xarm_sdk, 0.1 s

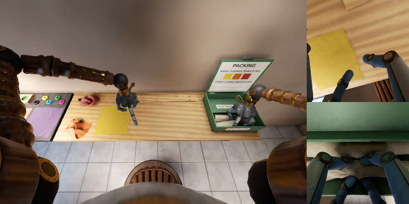R 478 -619 54, -24 0 -97, -69 -70 17, 38, tips 0 -28 176, 28 -7 177, -8 29 178, -28 9 177. L 550 174 129, 0 0 -100, 42 -91 0, 39, tips 0 30 179, 143 0 160, 0 -30 178, -145 0 159. Base. Head 0 56. Camera 106 -2 872, 56 0 -83, 0 -100 0
right.set_servo_cartesian([478.2, -618.5, 53.7, 170.1, 9.6, -46.1])
right.set_gripper_position(164)
right.move_thumb(0.0, -28.0, 176.2)
right.move_index(28.4, -6.7, 177.0)
right.move_middle(-8.3, 29.3, 177.6)
right.move_ring(-28.2, 8.8, 176.7)
left.set_servo_cartesian([550.1, 173.5, 129.4, 180.0, -0.3, 25.1])
left.set_gripper_position(172)
left.move_thumb(0.0, 29.5, 179.1)
left.move_index(143.2, 0.0, 160.1)
left.move_middle(-0.1, -29.5, 178.5)
left.move_ring(-144.9, -0.3, 158.7)
base.move(0.0, 0.0, 0.0)
head.move(-0.1, 56.0)

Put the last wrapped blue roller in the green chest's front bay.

right.set_servo_cartesian([479.0, -617.8, 50.8, 170.0, 9.9, -46.1])
right.set_gripper_position(138)
right.move_thumb(0.0, -28.0, 177.0)
right.move_index(24.4, 0.3, 175.8)
right.move_middle(-0.2, 23.8, 175.7)
right.move_ring(-24.1, -0.1, 175.6)
left.set_servo_cartesian([550.2, 173.6, 129.4, 179.9, -0.2, 25.1])
left.set_gripper_position(173)
left.move_index(147.2, 0.0, 156.1)
left.move_middle(-0.1, -29.6, 178.5)
left.move_ring(-147.0, -0.3, 157.4)
base.move(0.1, 0.0, 0.0)
